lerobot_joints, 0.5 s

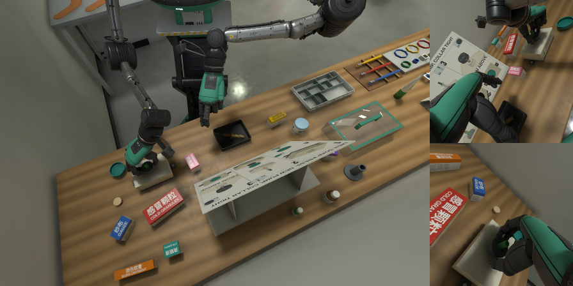R joints 29 10 -37 81 -14 -97 86, 523 -165 880, 0 -1 -100, 54 -84 1, 38, tips 16 20 124, 24 74 125, 6 73 125, -10 43 56, -22 42 51. L joints 65 46 -94 133 26 -80 82, 350 53 968, -2 1 -100, -98 19 2, 96, tips 15 13 123, 24 -106 124, 7 -106 125, -10 -40 66, -22 -39 59. Torso joints 377. Base. Camera 764 99 1517, -46 -4 -89, 0 100 -4
{"right_j1.pos": 29.1, "right_j2.pos": 10.4, "right_j3.pos": -36.7, "right_j4.pos": 80.6, "right_j5.pos": -13.6, "right_j6.pos": -97.0, "right_j7.pos": 86.2, "right_grip.pos": 40, "right_thumb_x.pos": 16.2, "right_thumb_y.pos": 20.0, "right_thumb_z.pos": 124.3, "right_index_x.pos": 24.0, "right_index_y.pos": 74.0, "right_index_z.pos": 125.4, "right_middle_x.pos": 5.5, "right_middle_y.pos": 72.9, "right_middle_z.pos": 125.0, "right_ring_x.pos": -10.1, "right_ring_y.pos": 43.3, "right_ring_z.pos": 55.7, "right_little_x.pos": -21.7, "right_little_y.pos": 41.7, "right_little_z.pos": 50.7, "left_j1.pos": 65.0, "left_j2.pos": 46.0, "left_j3.pos": -93.6, "left_j4.pos": 132.6, "left_j5.pos": 25.6, "left_j6.pos": -79.8, "left_j7.pos": 81.9, "left_grip.pos": 100, "left_thumb_x.pos": 14.8, "left_thumb_y.pos": 12.5, "left_thumb_z.pos": 122.8, "left_index_x.pos": 23.7, "left_index_y.pos": -105.6, "left_index_z.pos": 124.3, "left_middle_x.pos": 6.7, "left_middle_y.pos": -106.1, "left_middle_z.pos": 125.4, "left_ring_x.pos": -10.2, "left_ring_y.pos": -40.2, "left_ring_z.pos": 66.1, "left_little_x.pos": -21.7, "left_little_y.pos": -38.8, "left_little_z.pos": 59.4, "t1.pos": 376.9, "forward.pos": 0.0, "left.pos": 0.0, "turn_left.pos": 0.0}

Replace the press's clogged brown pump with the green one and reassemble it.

{"right_j1.pos": 25.4, "right_j2.pos": 30.9, "right_j3.pos": -40.0, "right_j4.pos": 94.2, "right_j5.pos": 14.1, "right_j6.pos": -65.8, "right_j7.pos": 42.8, "right_grip.pos": 53, "right_thumb_x.pos": 15.2, "right_thumb_y.pos": 13.3, "right_thumb_z.pos": 124.3, "right_index_x.pos": 24.0, "right_index_y.pos": 79.2, "right_index_z.pos": 125.4, "right_middle_x.pos": 6.5, "right_middle_y.pos": 78.9, "right_middle_z.pos": 125.1, "right_ring_x.pos": -10.0, "right_ring_y.pos": 40.5, "right_ring_z.pos": 61.2, "right_little_x.pos": -21.3, "right_little_y.pos": 40.0, "right_little_z.pos": 55.8, "left_j1.pos": 64.9, "left_j2.pos": 46.1, "left_j3.pos": -93.6, "left_j4.pos": 132.5, "left_j5.pos": 25.6, "left_j6.pos": -79.6, "left_j7.pos": 81.9, "left_grip.pos": 100, "left_thumb_x.pos": 14.9, "left_thumb_y.pos": 12.5, "left_thumb_z.pos": 122.8, "left_index_x.pos": 23.7, "left_index_y.pos": -105.2, "left_index_z.pos": 124.4, "left_middle_x.pos": 6.6, "left_middle_y.pos": -105.4, "left_middle_z.pos": 125.3, "left_ring_x.pos": -10.2, "left_ring_y.pos": -40.2, "left_ring_z.pos": 66.0, "left_little_x.pos": -21.5, "left_little_y.pos": -39.2, "left_little_z.pos": 59.3, "t1.pos": 377.2, "forward.pos": 0.0, "left.pos": 0.1, "turn_left.pos": 0.0}
